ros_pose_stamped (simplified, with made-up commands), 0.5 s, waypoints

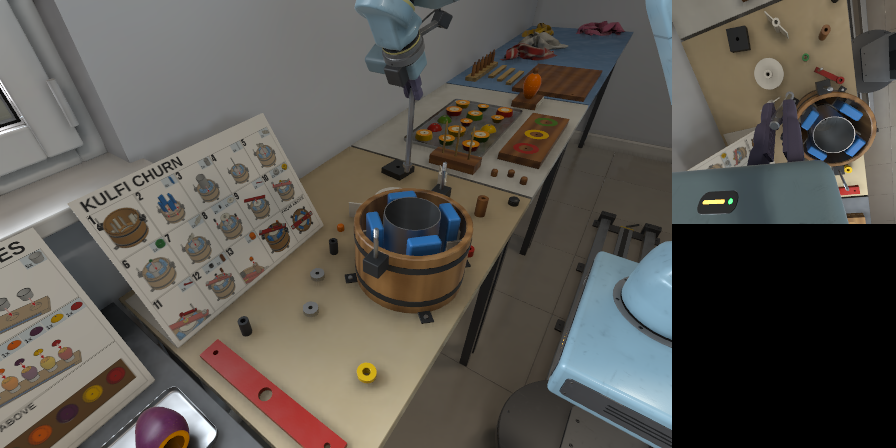R 564 18 327, -2 -50 -86, -100 6 -1, 9. Base. Camera 241 643 564, 52 -59 -62, -78 -62 -6
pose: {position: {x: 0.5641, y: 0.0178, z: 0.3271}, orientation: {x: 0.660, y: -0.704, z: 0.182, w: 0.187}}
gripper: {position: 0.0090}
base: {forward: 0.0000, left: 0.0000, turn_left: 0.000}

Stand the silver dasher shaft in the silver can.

pose: {position: {x: 0.4979, y: 0.1195, z: 0.3474}, orientation: {x: 0.673, y: -0.693, z: 0.182, w: 0.184}}
gripper: {position: 0.0000}
base: {forward: 0.0000, left: -0.0003, turn_left: 0.000}
